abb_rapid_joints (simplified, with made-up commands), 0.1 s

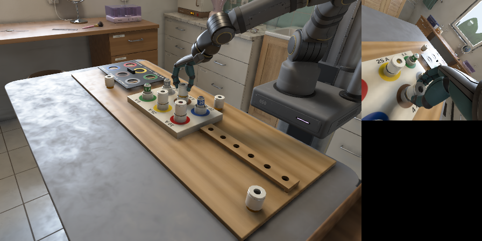R joints -50 39 -73 112 8 38 60, 460 -161 87, 0 2 -100, 20 -98 -2, 26, tips 12 19 104, 20 58 105, 5 58 105. Torso joints 498. Base. Camera 938 408 408, -55 -66 -52, -78 62 4
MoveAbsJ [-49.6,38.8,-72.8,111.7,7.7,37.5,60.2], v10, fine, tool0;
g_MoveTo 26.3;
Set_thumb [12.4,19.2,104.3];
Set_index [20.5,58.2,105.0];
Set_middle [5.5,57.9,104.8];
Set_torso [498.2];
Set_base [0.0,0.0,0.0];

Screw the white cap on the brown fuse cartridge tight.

MoveAbsJ [-40.4,55.9,-72.8,91.9,16.8,69.3,88.1], v800, fine, tool0;
g_MoveTo 11.1;
Set_thumb [14.3,37.7,99.4];
Set_index [18.9,49.0,102.9];
Set_middle [5.2,48.5,101.9];
Set_base [0.1,-0.1,0.0];
